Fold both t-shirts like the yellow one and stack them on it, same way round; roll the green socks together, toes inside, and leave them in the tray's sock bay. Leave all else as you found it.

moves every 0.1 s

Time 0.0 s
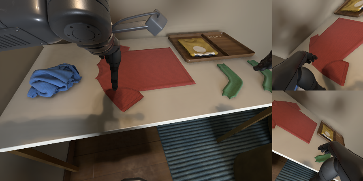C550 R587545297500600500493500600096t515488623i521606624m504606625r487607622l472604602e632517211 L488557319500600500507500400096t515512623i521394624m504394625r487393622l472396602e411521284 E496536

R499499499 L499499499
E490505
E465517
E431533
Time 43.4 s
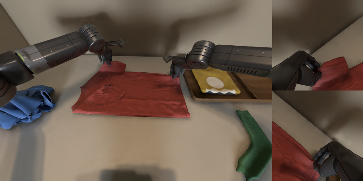C549 R552597361500600505500495600001t517542623i522558626m504558625r487553622l472555609e616533281 L468593380500600507500507400000t516457622i521442626m504444625r488448622l472446610e419546293 E500536

R502494497504500500500 L502485488503500500500i500511496m501504499
R501496495504500500500t500512495 L501486486503500500500
R501496494504500500500 L502487485503500500500r500501500
R502496494503500500500 L501487485t501488495
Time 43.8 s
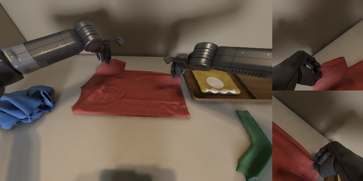C549 R552595360500599510500490599001t517542623i522558626m504557625r487552622l472555609e618532280 L468587375500599512501512401000t516457623i521442626m504445625r488448622l472446610e415544291 E500536

R502497495503500500500 L502489486502501500500l500501500
R502498495t500512496 L501490486e479497487
Ri499490496 L502494489501500500500
R501500498501500501500l500499500
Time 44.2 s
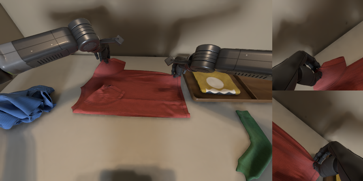C549 R553593358500599513500487599001t516542623i522558626m504557625r487552622l472555609e619532278 L468582370500599514500514401000t516457623i521442626m504445625r488449622l472447610e412542289 E500536

Rm500495498r500499500 L502501498
hold
hold
Ri499490497
Rt501513495
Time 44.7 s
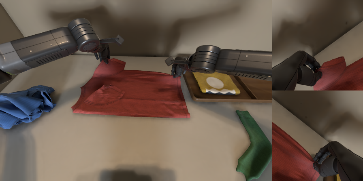C549 R552594358499599514500486599000t516542623i521557626m504557625r487551622l472554609e619532278 L468582370500599514500514401000t516457623i521442626m504445625r488449622l472447610e412542289 E500536

hold
Ri499490496l501499500
hold
Rm500495498
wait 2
R502500498501500500500 L501498495501500501500
R502499496503500500500 L501496490502500501500
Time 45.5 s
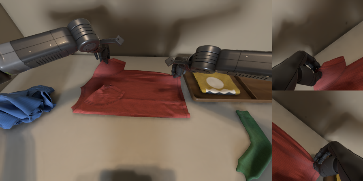C549 R552593358499599515500485599000t516542623i521557626m504556625r487551622l473553609e619532278 L468582369500599515500515401000t516457623i521442626m504445625r488449622l472447610e411542289 E500536

R502498495504500500500 L502494485503500500500
R501498494505500500500 L502494483503500500500
R501498494505500500500e488490508 L501495482503500500500
R502499493505500500500e487488508 L501496481504500500500
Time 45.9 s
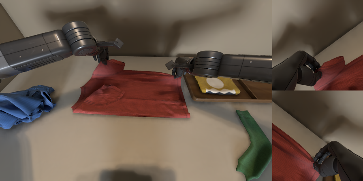C549 R552592356500598521500479598000t516542623i521557626m504556625r487551622l473553609e621531276 L468579363500598520500520402000t516457623i521442626m504444625r488449622l472447610e407541286 E500536

R502499493505500500500e488490508 L502497480504500500500
R502500492506500500500 L502497479504500500500
R502501492506500500500 L502500478504500500500
R502502492506500500500 L502502477505500500500e476504480
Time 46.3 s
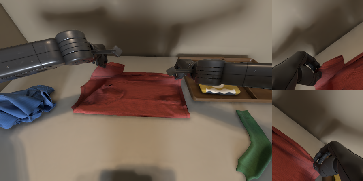C549 R553591354500596529500471596000t516542623i521557626m504556625r487551622l473553609e623531274 L468578355500597526501526403000t516457623i521442626m504444625r488449622l472447610e403541283 E500536

R501502492507500500500 L502504477505500500500
R501503491507500500500e489495510 L502506477505501501500
R502504491507500500500e488495511 L502508478504500501500
R502503492506500500500e486493512 L502508480504500500500
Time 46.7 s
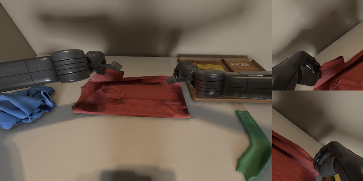C549 R553592351500592538500462592000t516542623i521557626m504556625r487551622l473553609e624532273 L469580346500594533500533406000t516457623i521442626m504444625r488449622l472447610e399542280 E500536

R502505493506500500500e486495513 L501509482504500500500
R502503494506500500500e485491513 L501508484504500500500
R501504494505500500500e483492515 L502509485503500500500
R501504495504500500500e484493515 L502510487503500500500
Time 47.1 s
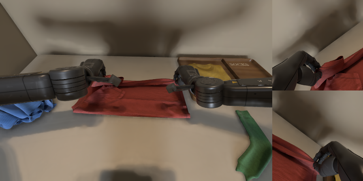C549 R553593349500589545500455589000t516542623i521557626m504556625r487551622l473553609e624532273 L468583340500593538500538407000t516457623i521442626m504444625r488449622l472447610e397545279 E500536

R501505495503500500500e484494515 L502510489503500501500
R502504496504500500500 L502509491503500501500
R502503496 L502508491502500500500
R502505496503500500500 L502509492502500500500
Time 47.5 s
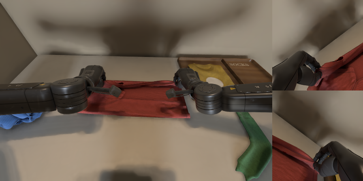C549 R553595347500587549500451587000t516542623i521557626m504556625r487551622l473553609e624533274 L468587337500591541500541409000t516457623i521442626m504444625r488449622l472447610e396548278 E500536

L502506495
hold
hold
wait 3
L502500501
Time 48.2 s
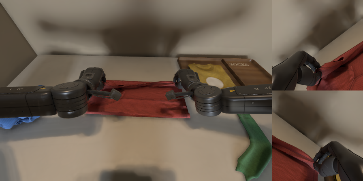C549 R553595347500587550500450587000t516542623i521557626m504556625r487551622l473553609e625534274 L468588336499591542500542409000t516457623i521442626m504444625r488449622l472447610e396549278 E500536

hold
hold
hold
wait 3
R502501499 L502503497501500500500
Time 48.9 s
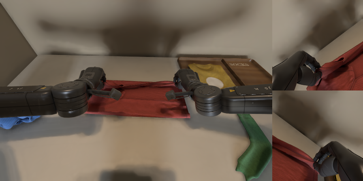C549 R553595347500587550500450587000t516542623i521557626m504556625r487551622l473553609e625534274 L468588336499591542500542409000t516457623i521442626m504444625r488449622l472447610e396549278 E500536

R502502498502500500500 L502505495502500500500
R502503498 L502508494502500500500
R502504498503500501500 L502509494502500500500
R502504498503500501500 L501510493502500500500
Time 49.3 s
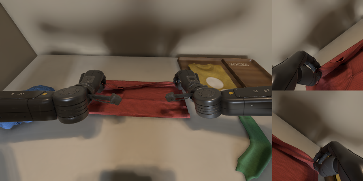C549 R553596346500585552500448585000t516542623i521557626m504556625r487551622l473553609e625535274 L469590334500589545500545411000t516457623i521442626m504444625r488449622l472447610e396552278 E500536

R502505497503500500500e484494516 L501511493503500500500
R502505497503500500500e480491518 L502511493
R501505497503500500500e480492518 L502511494502500500500
R502506497503500500500e482496517 L502511495502500500500
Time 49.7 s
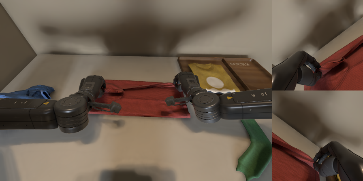C549 R553597345500583555500445583000t516542623i521557626m504556625r487551622l473553609e624535275 L468594332500588547500547412000t516457622i521442626m504444625r488449622l472447610e395555277 E500536

R502506497503500500500 L503510496502500500500
R502507497 L503511496502500500500
R502505498502500500500 L502508498
R502504498
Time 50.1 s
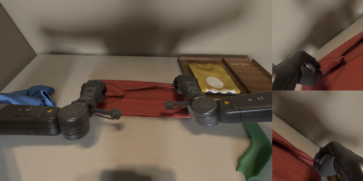C549 R553599344500581558500442581000t516542623i521557626m504556625r487551622l473553609e623536276 L469598331500587550500550413000t516457622i521442626m504444625r488449622l472447610e395558276 E500536

L502502499
hold
hold
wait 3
R502501501
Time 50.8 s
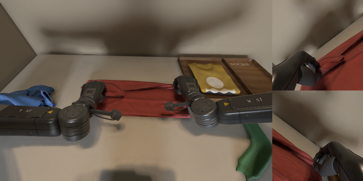C549 R553599344500581558500442581000t516542623i521557626m504556625r487551622l473553609e623536276 L469598330500587550500550413000t516457622i521442626m504444625r488449622l472447610e395558276 E500536

hold
hold
hold
R502500499t501511496i499491497m501496499l500501500 Lt500490496i499510496m500503498r500499500l500499500
R502499499499500501500t500504498i500495498m500499499r500503500l499504500 L501499499499500500500t500497499i499506498m500500499r500496500l500496500
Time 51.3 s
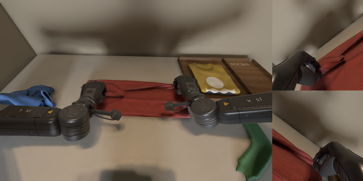C549 R553599344500581558500442581000t516542623i521557626m504556625r487551622l473553609e623536276 L469598330500587550500550413000t516457623i521442626m504444625r488449622l472447610e395558276 E500536

R502497499497500501500t499491501i500505500m500507500r500508499l499511500 L501498499498500500500t499510501i500496499m500493500r500489500l500489500
R502497498495500500500t499493501i500501500m500503500r500507500l500507500 L502497499497500500500t499509502i500499500m500497501r500492500l500495499
R502498497495500500500t499488501i500508500m500508500r500509500l500509500 L503497498497500500500t499514502i500493500m500492501r500491500l499490500
R502499497495500500500t500489501i500508500m500507500r500510500l500509500 L502498498497500500500t499511501i500492500m500492500r500492500l500492500
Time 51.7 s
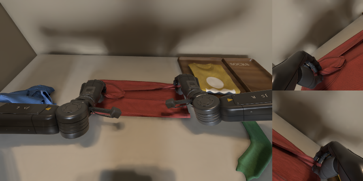C549 R553598343500585553500447585015t515532624i521562625m504562625r487561622l472564609e624534275 L468597330500589546500546411016t515469624i521438625m504437626r488438622l471437609e395557276 E500536

R502500495494500500500t500492500 L502499496r500493500l500491500
R502500492493500500500t500499500i500501500m500501500r500503500l500502500 L502499495497500500500t500500499i500499500m499500500r500499500l501499500
R502499488490500500500t500498500i500503500m500503500r500503500l501503500 L502497493494500500500t500502500i500498500m500498500r500497500l501497500e484490483
R503497487487500500500t500498500i500502500 L502493491491500500500m500498500
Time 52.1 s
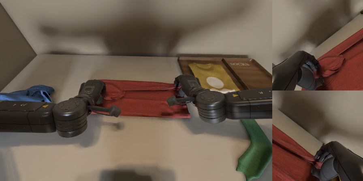C549 R553598340500589545500455589024t515527624i521566625m504566625r487567621l472569609e625531273 L468596328500591542500542409024t515473624i521434625m504434625r488433622l472432609e395555276 E500536

R503489487484500500500t500496500i500504500m500504500r500504500l500504500 L502487489489500500500t500504500i500496500m500496500r500496500l500495500
R502481488483500500500l500502500 L502481489487500500500i500498500m500498500l500497500
R502471491483500500500t500496500i500504500m500503500r500504500l500503500 L502474492485500501500t500504500i500496500m500497500r500496500l500496500
R502467494483500500500 L502470495485500501500r500497500
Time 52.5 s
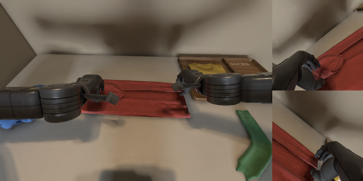C549 R553589334500598521500479598034t515523624i521571625m504571625r487572621l473574609e625521267 L468588323500597523500523403033t514477624i521429625m504429625r488428622l473426609e395547277 E500536

R502476497489500500500 L503478497490500500500m500498500
R501491499495500500500
R502500500 L502500500
hold
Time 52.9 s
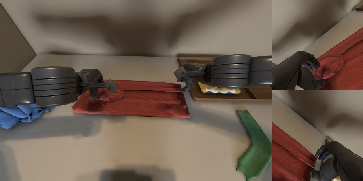C549 R553585334500599514500486599036t514521624i521573625m504572625r487573621l473574609e624515265 L468584323500598517500517402036t514479624i521427625m504428625r488427622l473425609e396542277 E500536

hold
hold
hold
R503501499
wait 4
R503500499
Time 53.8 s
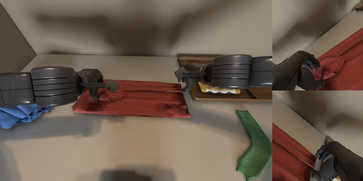C549 R553585333500599514500486599036t514521624i521573625m504572625r487573621l473574609e624516265 L468584323500598518500518402036t514479624i521427625m504428625r488427622l473425609e396542277 E500536

R506500499500500499500
R510499499500501498500
R515497499500502497500
R520495498499502497500e487483503
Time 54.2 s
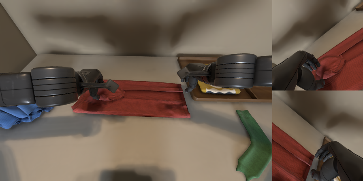C549 R557584333503599514501486599036t514521624i521573625m504572625r487573621l473574609e625515263 L468584323500598518500518402036t514479624i521427625m504428625r488427622l473425609e396542277 E500536

R525494496499502496500e489481499
R529494495499503495500e489481498
R532494494498504494500e491482496
R535493492498504493500e492482494
